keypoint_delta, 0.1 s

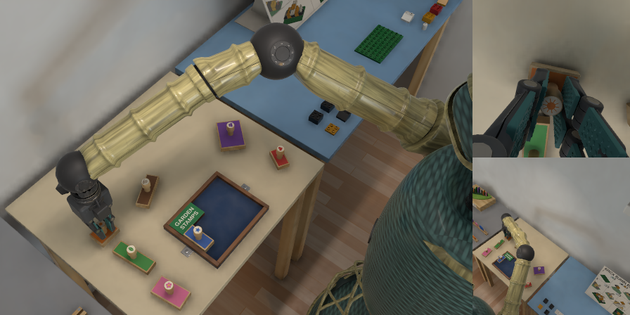R -324 1118 592, 1 100 -1, 67 0 74, 18. Camera 1170, 0 81 58, 100 0 0

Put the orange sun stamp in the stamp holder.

R505489502505501506494501494
